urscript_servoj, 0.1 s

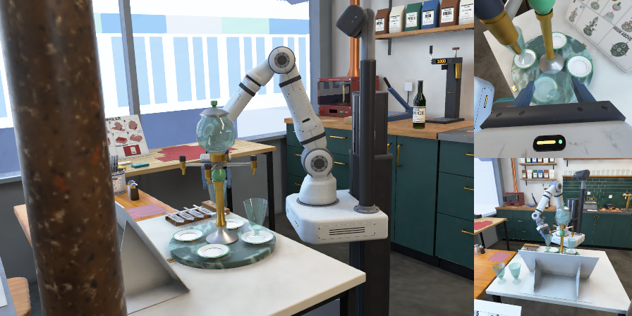R joints 8 13 128 54 60 -134, 452 102 170, 3 71 -71, 100 -3 1, 75. Torso joints 399. Base. Camera 496 1560 557, -8 -98 -20, -99 9 -5
servoj([0.1418, 0.2247, 2.2319, 0.9490, 1.0436, -2.3342])
rq_move(81)
set_torso([0.399])
set_base([0.000, 0.000, 0.0000])

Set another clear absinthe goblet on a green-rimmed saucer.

servoj([0.1372, 0.1922, 2.3162, 0.9508, 1.0330, -2.3987])
rq_move(103)
set_base([0.000, 0.000, -0.0001])
